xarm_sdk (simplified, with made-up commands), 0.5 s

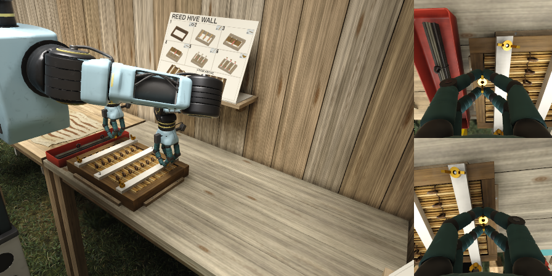R 428 -158 99, 1 0 -100, -7 -100 0, 0, tips 19 -7 130, 19 7 131, -19 9 130, -19 -6 130. L 445 165 96, 0 0 -100, -3 -100 0, 0, tips 19 6 131, 19 -9 131, -19 -9 131, -19 7 131. Base. Camera -219 -768 633, 74 50 -44, 59 -81 7
right.set_servo_cartesian([427.6, -158.3, 99.2, -179.8, -0.5, -4.0])
right.set_gripper_position(0)
right.move_thumb(19.2, -6.7, 130.3)
right.move_index(18.6, 7.1, 130.6)
right.move_middle(-18.6, 8.7, 130.1)
right.move_ring(-18.6, -5.9, 130.0)
left.set_servo_cartesian([445.1, 165.1, 95.5, -180.0, -0.2, -1.5])
left.set_gripper_position(0)
left.move_thumb(18.7, 6.1, 130.6)
left.move_index(18.6, -8.6, 130.6)
left.move_middle(-18.6, -8.5, 130.6)
left.move_ring(-18.6, 6.5, 130.9)
base.move(0.0, 0.0, 0.0)

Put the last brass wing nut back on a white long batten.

right.set_servo_cartesian([316.6, -59.5, 101.1, -180.1, -0.3, -18.1])
right.move_thumb(18.9, 4.9, 124.9)
right.move_index(18.6, -12.0, 120.8)
right.move_middle(-18.6, -8.6, 121.6)
right.move_ring(-18.6, 10.1, 120.7)
left.set_servo_cartesian([486.4, 57.9, 101.8, -179.7, 0.1, -17.5])
left.move_thumb(18.7, -3.9, 125.6)
left.move_index(18.6, 8.4, 121.6)
left.move_middle(-18.6, 8.5, 121.6)
left.move_ring(-18.6, -10.5, 121.9)
base.move(0.1, 0.1, 0.0)
